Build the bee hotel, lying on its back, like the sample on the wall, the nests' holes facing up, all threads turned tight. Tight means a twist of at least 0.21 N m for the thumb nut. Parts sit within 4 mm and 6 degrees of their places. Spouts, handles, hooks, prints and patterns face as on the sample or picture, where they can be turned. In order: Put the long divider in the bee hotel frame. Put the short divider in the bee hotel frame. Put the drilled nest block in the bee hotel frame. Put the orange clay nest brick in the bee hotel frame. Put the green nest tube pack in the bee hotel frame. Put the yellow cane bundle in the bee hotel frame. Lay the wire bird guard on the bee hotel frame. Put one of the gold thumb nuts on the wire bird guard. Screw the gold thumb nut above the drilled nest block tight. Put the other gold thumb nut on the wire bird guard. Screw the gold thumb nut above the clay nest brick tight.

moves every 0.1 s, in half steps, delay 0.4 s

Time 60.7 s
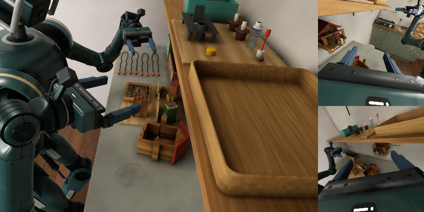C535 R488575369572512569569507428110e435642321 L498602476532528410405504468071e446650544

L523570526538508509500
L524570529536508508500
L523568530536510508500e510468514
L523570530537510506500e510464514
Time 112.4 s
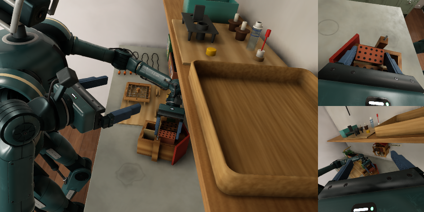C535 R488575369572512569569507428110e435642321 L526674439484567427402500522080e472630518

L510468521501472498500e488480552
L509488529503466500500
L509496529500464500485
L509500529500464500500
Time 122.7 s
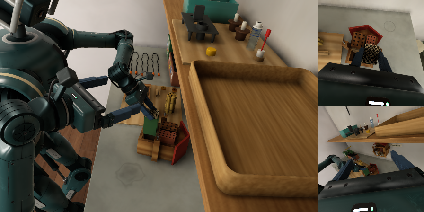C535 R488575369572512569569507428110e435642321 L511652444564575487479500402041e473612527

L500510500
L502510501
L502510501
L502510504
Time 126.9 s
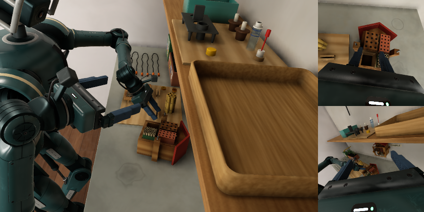C535 R487575370572512569569507428110e435642321 L518663464564575481472499404051e461615546

L537504601500510497500
L535502600500510497500
L534502597500508497500
L532502591500508497500e469488520
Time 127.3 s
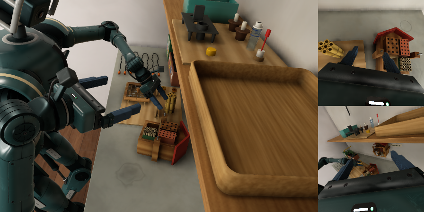C535 R487575369572512569569507428110e435642321 L525663483564573477466500406073e451613557

L526502572500508497500e478486514
L518500551e487492508
L511502532501502498500
L508500520501502498500
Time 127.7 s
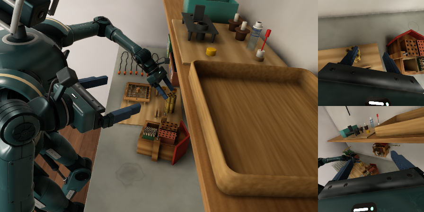C535 R487575370572512569569507428110e435642321 L532664504564572472460500408073e441612565

L504500512500502500500
L503500507
L502500504
hold
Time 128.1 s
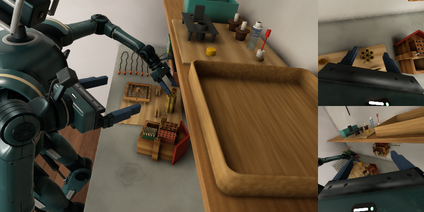C535 R488575369572512569569507427110e435642321 L536664514564570469457500410073e437610568

hold
hold
hold
L500514497
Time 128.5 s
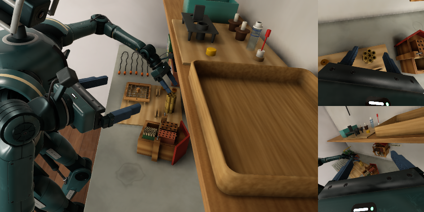C535 R488575369572512569569507427110e435642321 L536664515564571469456500410073e437610568

L500530497
L500546497
L501550498499500502500
L501544498
L501534498
L500518500
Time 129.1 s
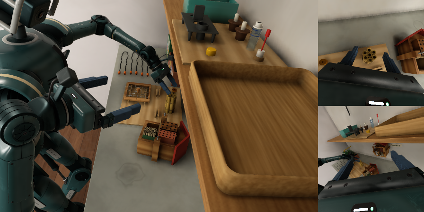C535 R488575369572512569569507428110e435642321 L536668515564571469456500410073e438612567

L500506500
hold
L500500500500500500460
L500500500500500500460
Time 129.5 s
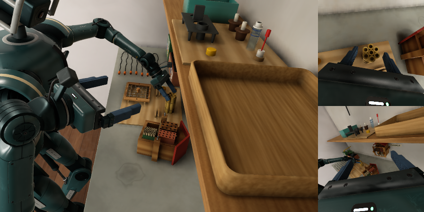C535 R488575369572512569569507428110e435642321 L537677514563571469456499410073e439615566

L500500500500500500460
L500500500500500500460
L500500500500500500460
L500500500500500500490
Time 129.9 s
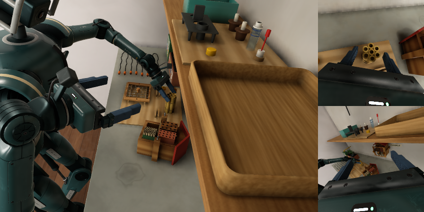C535 R488575369572512569569507428110e435642321 L537677515563571469456499410065e439615566

L500500500500500500490
L500500500500500500490
hold
hold
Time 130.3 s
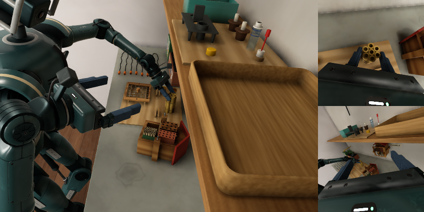C535 R488575369572512569569507428110e435642321 L537677515563571469456499410051e439615566

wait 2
L498484499
L498464496
L492438477500506500500
L482422456500512500500
L473420437500518500500e502468501
L468424424500522500500e506466499
L466430415500524500500
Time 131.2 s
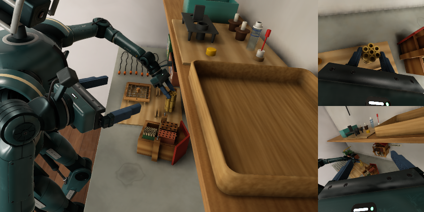C535 R488575370572512569569507428110e435642321 L536672514563571468456499410051e438614567

L464434412500524500500
L463438410501524498500
L461442409501526498500
L459448405500526500500
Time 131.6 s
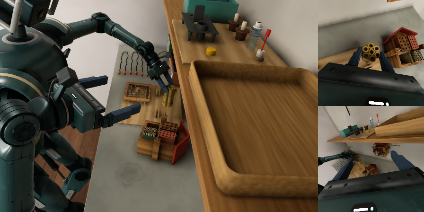C535 R488575369572512569569507428110e435642321 L529654498557571459442500419051e439606566

L458458403500528500500
L458472403498528499500e540484467
L461488409498526499500e537488468
L474522436500518500500e528506478
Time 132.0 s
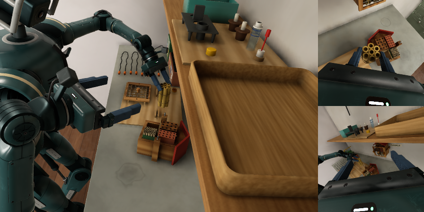C535 R488575370572512569569507427110e435642321 L521641478549571450428501431051e445602563

L487552466500510500500e516524487
L496558488e508526496
L497552498e504522498
L500536500e503516500
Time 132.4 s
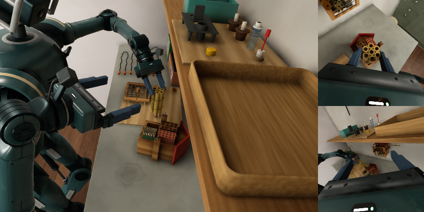C535 R487575369572512569569507427110e435642322 L514638461540571442417501444051e451600558

L500528500e500512500
L502514501
L502508501
hold
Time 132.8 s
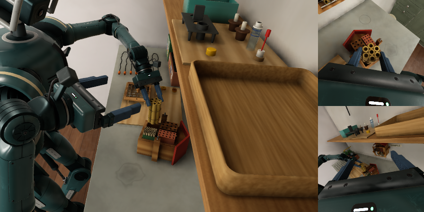C535 R487575370572512569569507427110e435642322 L512649458539571441416501446051e454604556

hold
hold
hold
hold
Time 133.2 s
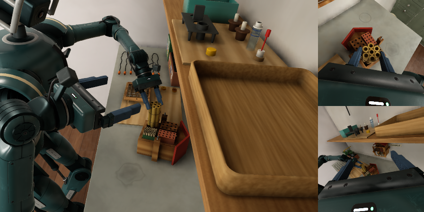C535 R488575369572512569569507427110e435642321 L513653458539571441416501446051e454606556

L497500500
L497504500499500502500
L497508500
L500510500
L500512500
L500512500
L498510499
